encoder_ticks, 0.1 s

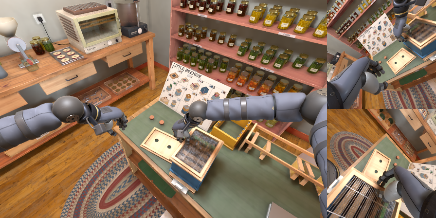R joints 82 40 -110 102 67 -52 26, 492 -146 987, -19 -27 -94, 68 66 -32, 14, tips 16 31 124, 24 60 125, 7 60 125, -11 43 56, -22 42 51. L joints 69 53 -79 115 64 -55 20, 501 128 1099, 0 0 -100, -71 71 0, 24, tips 15 -27 124, 21 -66 125, 4 -66 125, -12 -67 122, -28 -68 109. Torso joints 873. Base. Camera 130 -10 1586, 69 -8 -72, -12 -99 0
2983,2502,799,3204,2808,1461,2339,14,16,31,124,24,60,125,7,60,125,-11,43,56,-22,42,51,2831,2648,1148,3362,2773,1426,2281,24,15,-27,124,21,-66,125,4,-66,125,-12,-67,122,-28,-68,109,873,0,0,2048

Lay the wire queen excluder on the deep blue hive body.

2976,2502,796,3202,2794,1466,2344,0,18,48,119,22,51,122,6,55,123,-11,43,56,-22,42,50,2831,2649,1148,3363,2773,1426,2282,23,15,-28,124,21,-66,125,4,-66,125,-12,-67,122,-28,-68,109,873,0,0,2048
